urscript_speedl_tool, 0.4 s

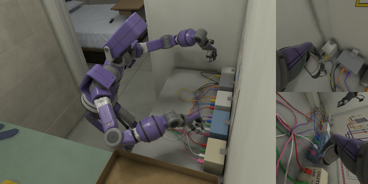R 206 909 756, 57 78 -27, 52 -8 85, 6, tips 15 31 124, 15 62 126, 6 43 74, -10 40 66. L 387 812 1252, -1 96 -29, -72 -21 -66, 10, tips 18 -29 106, 18 -65 108, 6 -43 74, -10 -40 66. Base. Camera 1015, -9 62 78, 99 15 0

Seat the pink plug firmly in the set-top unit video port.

speedl(in_tool([0.030, 0.048, 0.030, -0.17, -0.13, -0.27]), a=5) # right
rq_move(237) # right
set_thumb([0.000, 0.000, 0.000]) # right
set_index([0.000, 0.000, 0.000]) # right
set_middle([0.000, 0.000, 0.000]) # right
set_ring([0.000, 0.000, 0.000]) # right
speedl(in_tool([0.000, 0.000, 0.000, 0.00, 0.00, 0.00]), a=5) # left
rq_move(228) # left
set_thumb([0.000, 0.000, 0.000]) # left
set_index([0.000, 0.000, 0.000]) # left
set_middle([0.000, 0.000, 0.000]) # left
set_ring([0.000, 0.000, 0.000]) # left
set_base([0.000, 0.000, 0.000])
